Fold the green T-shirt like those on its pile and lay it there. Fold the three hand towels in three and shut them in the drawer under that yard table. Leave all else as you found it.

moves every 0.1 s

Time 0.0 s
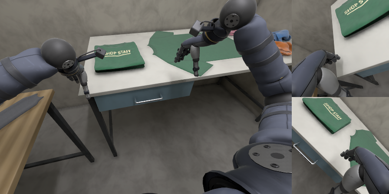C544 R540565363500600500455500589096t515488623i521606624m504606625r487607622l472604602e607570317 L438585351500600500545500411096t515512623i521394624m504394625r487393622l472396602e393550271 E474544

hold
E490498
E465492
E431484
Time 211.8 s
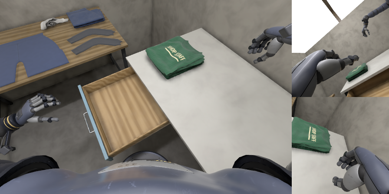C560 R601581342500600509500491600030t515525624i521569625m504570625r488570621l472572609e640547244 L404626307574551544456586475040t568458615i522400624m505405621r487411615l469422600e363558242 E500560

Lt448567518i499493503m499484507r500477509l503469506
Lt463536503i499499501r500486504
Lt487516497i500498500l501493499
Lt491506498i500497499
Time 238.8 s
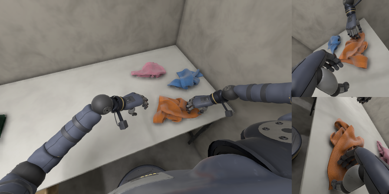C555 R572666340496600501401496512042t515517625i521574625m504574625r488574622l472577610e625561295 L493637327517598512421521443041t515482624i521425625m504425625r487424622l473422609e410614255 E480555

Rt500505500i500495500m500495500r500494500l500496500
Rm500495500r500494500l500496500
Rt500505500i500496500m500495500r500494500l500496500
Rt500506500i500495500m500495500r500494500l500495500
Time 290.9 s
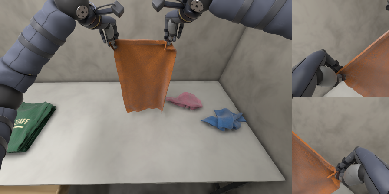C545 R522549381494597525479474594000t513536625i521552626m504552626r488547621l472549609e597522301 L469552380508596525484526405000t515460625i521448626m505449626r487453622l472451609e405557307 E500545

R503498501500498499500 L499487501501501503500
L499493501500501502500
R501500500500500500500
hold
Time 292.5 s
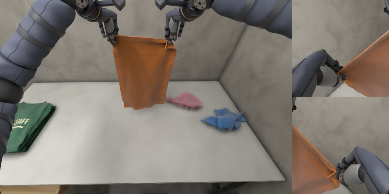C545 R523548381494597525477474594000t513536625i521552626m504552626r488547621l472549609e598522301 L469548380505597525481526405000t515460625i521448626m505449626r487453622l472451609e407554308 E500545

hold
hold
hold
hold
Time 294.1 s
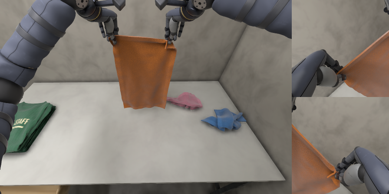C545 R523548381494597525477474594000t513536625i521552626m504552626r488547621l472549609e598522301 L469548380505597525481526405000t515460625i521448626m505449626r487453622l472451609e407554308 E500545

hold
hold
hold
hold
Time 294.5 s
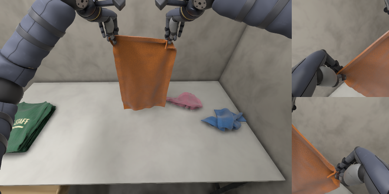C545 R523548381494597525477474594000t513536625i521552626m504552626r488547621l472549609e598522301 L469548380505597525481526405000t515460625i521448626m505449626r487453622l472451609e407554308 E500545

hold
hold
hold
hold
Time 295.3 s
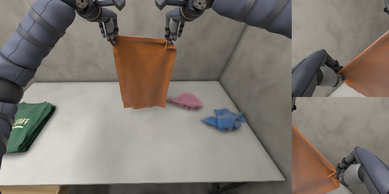C545 R523548381494597525477474594000t513536625i521552626m504552626r488547621l472549609e598522301 L469548380505597525481526405000t515460625i521448626m505449626r487453622l472451609e407554308 E500545

hold
hold
hold
hold
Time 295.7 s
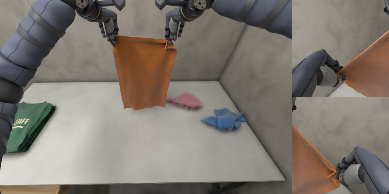C545 R523548381494597525477474594000t513536625i521552626m504552626r488547621l472549609e598522301 L469548380505597525481526405000t515460625i521448626m505449626r487453622l472451609e407554308 E500545

hold
hold
R500501505 L497501505501499499500
R499502510501500500500 L495501510502499499500
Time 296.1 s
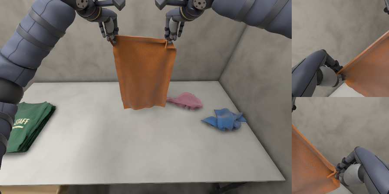C545 R523548382493597525477474594000t513536625i521552626m504552626r488547621l472549609e597522302 L469548381505596526482526405000t515460625i521448626m505449626r487453622l472451609e407554308 E500545

R496503515502500500500 L493503515503500499500
R495505519503501500500e490501506 L493504519503500499500e498502499
R494507522504501500500 L492506522504499499500e498502499
R494509522505501500500 L491508523505499499500
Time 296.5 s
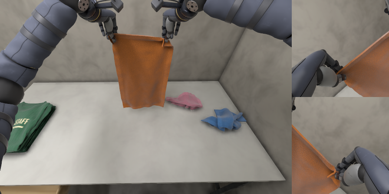C545 R520549390493595529478470593000t513536625i521552626m504552626r488547621l472549609e593523304 L467549388506595530482531406000t515460625i521448626m505449626r487453622l472451609e407555308 E500545

R494513522505501501500 L492512523505500499500
R495516522505500501500 L493515522506500498500
R497519519505500501500 L494519519506499498500
R498522516505501501500 L496522516506499498500
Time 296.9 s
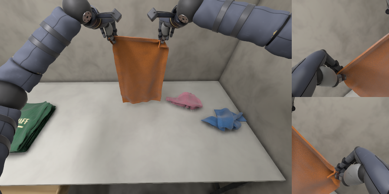C545 R517555399491593536478463590000t513536625i521552626m504552626r488547621l472549609e589528308 L464555398507592537483538409000t515460625i521448626m505449626r487453622l472451609e407560308 E500545

R499525512504501500500 L497524512504500499500
R500527507e499511504 L498526507
R501527501499500500500e502509502 L499526501499500500500
R501526496498500500500e504510501 L499526495498500500500
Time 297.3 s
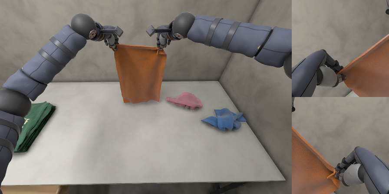C545 R517566402491592539479460589000t513536625i521552626m504552626r488547621l472549609e589533310 L464566401507592539483540410000t515460625i521448626m505449626r487453622l472451609e406566307 E500545

R502524489497500499500e506507499 L500523488498500500500
R502521482497501499500 L500520483497500500500
R501519479497501499500 L499518480497499500500
R501519479497500499500 L499518479497500500500
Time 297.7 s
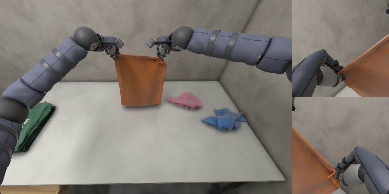C545 R517575396492593535479464591000t513536625i521552626m504552626r488547621l472549609e592536309 L464575395507593536483537408000t515460625i521448626m505449626r487453622l472451609e402571304 E500545

R502519480497500499500 L499519480497500500500
R501520481497500499500 L500519481497500501500
R501521482497500499500 L500519480497500501500
R501521481496500499500e505503498 L499520480497500500500
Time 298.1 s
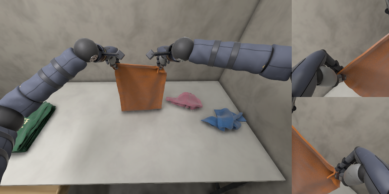C545 R517583387493595531478468592000t513536625i521552626m504552626r488547621l472549609e596539308 L464583386506595532483532407000t515460625i521448626m505449626r487453622l472451609e398575300 E500545

R502520480497501499500 L499520480497500500500
R501519480497501499500 L499519480497500500500
R501520480497500499500 L500519480497500500500
R502519480497500499500 L500519480497500500500e491506490
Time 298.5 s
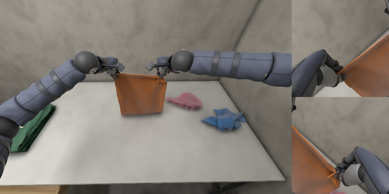C545 R517591379494596528478472593000t513536625i521552626m504552626r488547621l472549609e598541307 L464591378505596528483529406000t515460625i521448626m505449626r487453622l472451609e395579296 E500545

R502520480497500499500 L500519480497500500500e491505490
R501520480497500499500 L500519480e492506490
R501520480497501499500 L499519479498500501500
R501520480497501499500 L499519479497500501500
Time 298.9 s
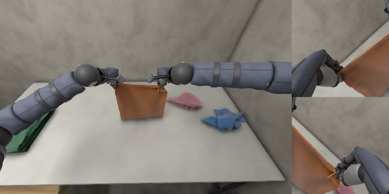C545 R518600370495597524478476594000t513536625i521551626m504552626r488547621l472549609e600544306 L464600369504597525482525405000t515460625i521448626m505450626r487453622l472451609e392581292 E500545

R502520480497500499500 L499519480497500500500
R502520481497500499500e502504499 L500520481497500500500
R501520480497500499500 L500520480497500500500
R501520480497500499500 L500519480497499500500
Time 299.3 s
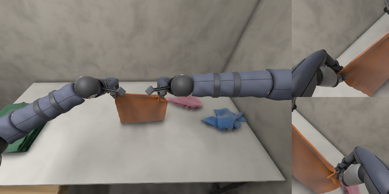C545 R518608361495598520477479595000t513536625i521551626m504552626r488547621l472549609e602547305 L464608360504598521482521404000t515460625i521448626m505450626r487453622l472451609e389585287 E500545

R501521480 L500519480
R501520481498500499500 L500520480498500500500
R502520480497500499500 L499519480497500500500
R501520480497501499500 L499519480497500500500
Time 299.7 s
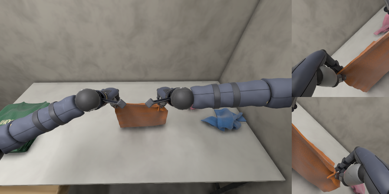C545 R518616353496599517477483596000t513536625i521551626m504552626r488547621l472549609e603552305 L465616352503598518483518403000t515460625i521448626m505450626r487453622l472451609e387588283 E500545

R501519480497501499500 L500519479497500500500
R501520479497500499500e500507500 L500519479497500500500
R502520480497500499500 L500519480497500501500
R501519480497500499500 L500519479497500501500
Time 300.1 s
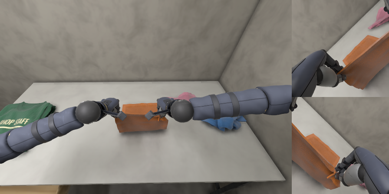C545 R518624344497599513477487596000t513536625i521551626m504552626r488547621l472549609e603556305 L465624343502599514482514403000t515460625i521448626m505450625r487453622l472451609e386591279 E500545

R501519480496500499500 L500518479497500500500
R501519479496500499500 L500518479496500500500e495502491
R501519479497500499500 L500518479496500500500
R501519479497500499500 L500518479497500501500
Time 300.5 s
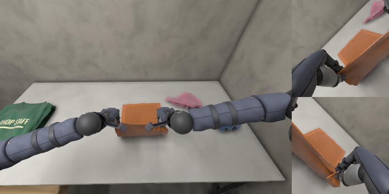C545 R518632335498600508477491597000t513536625i521551626m504552626r488547621l472549609e603561305 L465632334502600509482509402000t515460625i521448626m505450625r487453622l472451609e385593275 E500545

R501518481497501498500 L499517481497500501500
R501516483497501499500e496506502 L499515483497500500500
R501512486497500499500e498504501 L500512486
R501508490 L500508490498500500500
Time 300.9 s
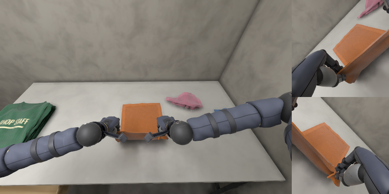C545 R519638328499600504477496597000t513536625i521551626m504552626r488547621l472549609e602564305 L465638327501600505482506402000t515460625i521448626m505450625r487453622l472451609e384595272 E500545

R501505494 L499504494
hold
hold
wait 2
L500500499
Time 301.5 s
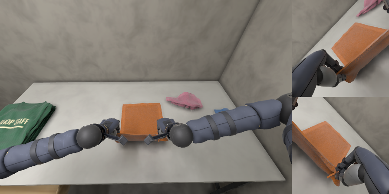C545 R519639326499600504477496597000t513536625i521551626m504552626r488547621l472549609e601565305 L465639325501600504482504402000t515460625i521448626m505450625r487453622l472451609e384595271 E500545

R501502502498500499500 L500501501499499500500
R502503506497499499500 L501502506498499500500
R502504511496499499500 L502503511496499500500
R502506515494499498500 L503504516493498500500
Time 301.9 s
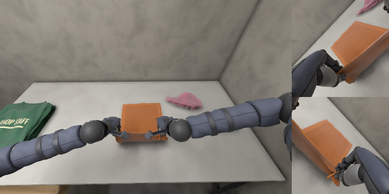C545 R519641330501600499476501597000t513536625i521551626m504552626r488547621l472549609e601564305 L466640329500600499483499401000t515460625i521448626m505450625r487453622l472451609e386596274 E500545

R501508519492498498500 L502506519492498501500
R501511521491498498500 L501508522492498501500
R501512522492499498500e489494507 L500510522492499501500
R500513521493500498500 L500512521492500501500
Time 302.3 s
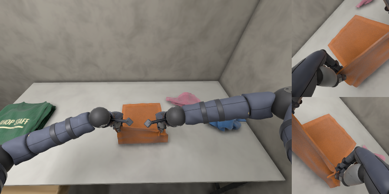C545 R519645338504599487474514596000t513536625i521551626m504551626r488547621l472549609e598562307 L466644338498599487485487402000t515460625i521448626m505450625r487453622l472451609e391597280 E500545

R499514519493500498500 L499514520493500501500
R499516518493500498500 L499516519493499501500
R500517518493500498500 L499516519493499501500
R500517517493500498500 L500517518493500501500
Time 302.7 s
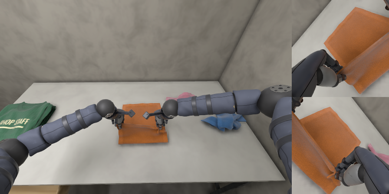C545 R519652346506597476474525593000t513536625i521551626m504551626r488547621l472549609e592564310 L466651346496597476486475404000t515460625i521448626m505450625r487453622l472451609e397597286 E500545

R500517517493500497500 L500517518493500501500
R500518517492500497500 L499517518492500501500e515499514
R500518517491500497500 L499519517492500501500
R500518517492500497500 L499519517492500501500
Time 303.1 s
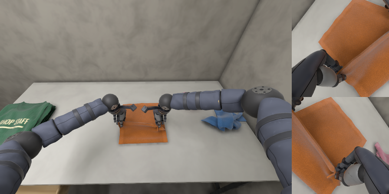C545 R518659353510593465475537590000t513536625i521551626m504551626r488547621l472549609e584567313 L466658353494593464486464408000t515460625i521448626m505450625r487453622l472451609e405597292 E500545

R500518514493500498500e478511505 L499518515493500501500
R500517512493500498500 L499517514493499501500
R500514510494500498500 L499515511494499501500
R500511507495500498500 L500512508496500500500
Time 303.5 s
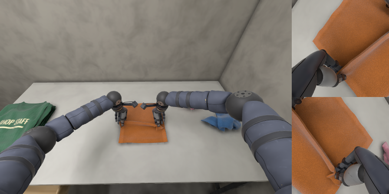C545 R518665358512589456476546586000t513536625i521551626m504551626r488547621l472549609e575573314 L465665358493589455487454412000t515460625i521448626m505450625r487453622l472451609e414598297 E500545

R500507504 L500508505498500500500
R501504501
R501501500
L499500499
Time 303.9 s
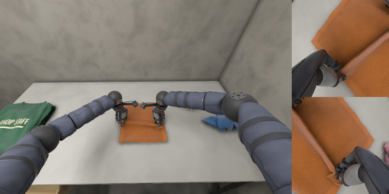C545 R518666359513588455477547585000t513536625i521551626m504551626r488547621l472549609e573574315 L466666359493588454487453413000t515460625i521448626m505450625r487453622l472451609e416598298 E500545

hold
R500501500501500500500t506530487i498483493m500492496r500502501l500503501 L499501500502500500500t503471486i498517492m500506496r500498500l500498500
R501500500505501501500t504513494i500499498m499504498r499512502l498511502 L499501501506500499500t501490494i500500499m499494499r500493500l498491501
R501500501508501502500t502491499i499517500m500520501r499523502l499522501 L499500501508500499500t499513499i499486500m500483500r498474502l499479501
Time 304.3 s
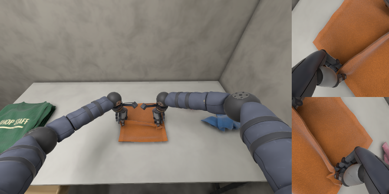C545 R518666359511591459477542588002t514536624i523552626m504555625r487554623l471555610e574574314 L465666360494591459487458410000t516458624i524445627m504447624r487448622l471446610e414598297 E500545

R500499501509501502500t501482500i498518500m500522500r500522500l500523500 L499500501509500499500t498523500i497479500m500478501r499476500l500477500
R500499501509501502500t501479500i498520499m501518499r501515499 L499500501509500498500t499526501i497482499m500482500r501482500l501485499
R500499502509501503500t500488500i499512499m500508499r501508499l501508499 L500500501509500498500t500514501i499489499m500490500r502493498l501493499
R500500502509501503500t500497500i500506500m500502500l501503499 L500500501509500499500t500503500i499497499l501495499
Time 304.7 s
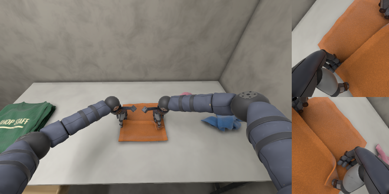C545 R518666361507596472477529593041t515518624i520574625m504575625r488574622l472576610e579572313 L465666361496596472486471405041t515482624i521426626m504426625r488426622l472426610e410600293 E500545

R500500501509501502500 L500500501509500499500
R500500501508501502500m500499500e507497498 L500499501509500498500r500499500
R500500501508501502500 L499500501509500498500
R500499501507501502500 L499500501507500499500
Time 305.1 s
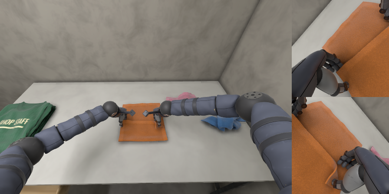C545 R518666362504599484478516596041t515519624i521574626m504574625r488575622l472576609e582572313 L465666362498599485485485402040t515481624i521426625m504425625r488425621l472423609e406602289 E500545

hold
hold
hold
hold
hold
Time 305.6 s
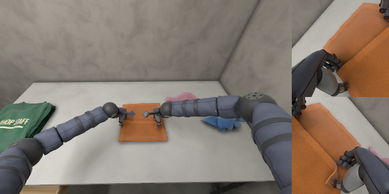C545 R518666362503599486478514596041t515519624i521574626m504574625r488575622l472576609e583573312 L465666362498599486485486402040t515481624i521426625m504425625r488425621l472423609e405602289 E500545

R500501502502500500500 L500500502502500500500
R502502505505500501500 L500501505505500499500
R503502508508501501500 L500502507508499499500
R503502511510502502500 L500502510509498499500
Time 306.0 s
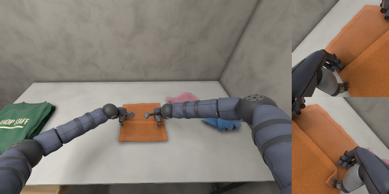C545 R519667365502600493478507597041t515519625i521574626m504574625r488575622l472576609e584574311 L465667364499600493486493401040t515481624i521426625m504425625r488425621l472423609e405603287 E500545

R503502513509502502500 L500501512509498499500
R503501516507502501500 L500501514508498499500e502501501
R503500518505501501500 L500501515e505499505
R503501518t500501500 L499500517502499499500e508499506
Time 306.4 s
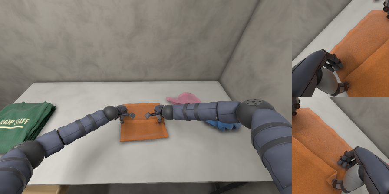C545 R520667372500600504481496598041t515519625i521574626m504574625r488575622l472576609e584578310 L465667371500600504488504401040t515481624i521426625m504425625r488425621l472423609e406604288 E500545

R503500519501501500500 L499500517e509498507
R502500519 L500499516501499500500
R501498518 L499498516
R501495518 L499495516500498500500
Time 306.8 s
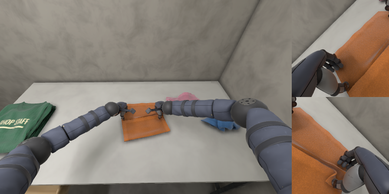C545 R521667380500600504481496598040t515519625i521574626m504574625r488575622l472576609e580578312 L465667378500600505490505401040t515481624i521426625m504425625r488425621l472423609e410603291 E500545

R501493517 L499493515
R501492517500501500500e490493505 L500492515499498500500
R500493517499501500500 L499493515
R499495518499500500500 L499495515499499500500
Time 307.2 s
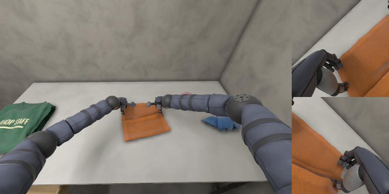C545 R521664388500600504482496598040t515519625i521574626m504574625r488575622l472576609e575575314 L464664385500600504493504400040t515481624i521426625m504425625r488425621l472423609e414601295 E500545

R500499518 L498498516499499500500
R500502518499500500500 L499502516499499500500
R500504516 L499504515
R500504514 L499504512500499500500
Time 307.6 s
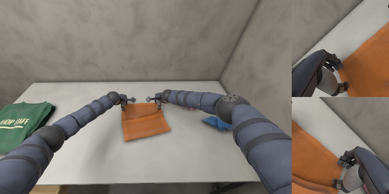C545 R521664395499600502482498598040t515519625i521574626m504574625r488575622l472576609e568577314 L463664392500600502494502400040t515481624i521426625m504425625r488425621l472423609e420599299 E500545

R500504511500500499500 L499504509
R499503507 L500503506500499500500
R500501504500500500500
L500500501
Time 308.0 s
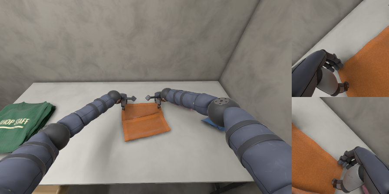C545 R521666399500600502482498598040t515519625i521574626m504574625r488575622l472576609e563580314 L463666395500600502495502400040t515481624i521426625m504425625r488425621l472423609e424599301 E500545

hold
hold
R499501500 L500501500
R497506502500503500500 L500505502500498500500
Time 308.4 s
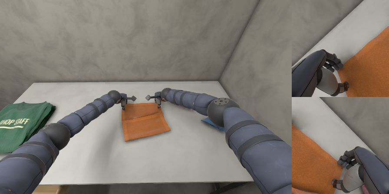C545 R521666399500600502482498598040t515519625i521574626m504574625r488575622l472576609e563580314 L463666395500600502495502400040t515481624i521426625m504425625r488425621l472423609e424599301 E500545

R496511503500506500500 L500509504500497501500
R497513502 L500509503
R499512501 L500506501500499500500
R500510500
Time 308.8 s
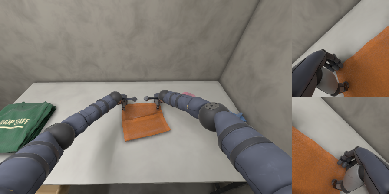C545 R519670400500600502487498599041t515518624i521574626m504574625r488575622l472576609e556585313 L463669396500600502498502400040t515481624i521426625m504425625r488425621l472423609e427599302 E500545

R501509499
R501507499500500500500 L500503502
R501506499 L500505503
R501506499 L500504502
